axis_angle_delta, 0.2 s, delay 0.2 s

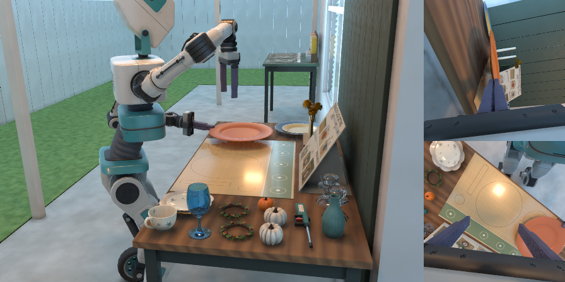R 385 -214 338, 0 0 -100, 0 100 0, 128. L 435 237 55, 76 -65 -8, 6 -6 100, 3. Base. Camera -148 -1844 679, 26 92 -31, 96 -28 -3

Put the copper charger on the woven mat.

right position: 0.0 0.0 0.0
left position: -4.6 -9.5 0.0; rotation: -0.12 -0.03 -0.99 7.5; gripper: 0.0
base: 0.0 0.0 0.0
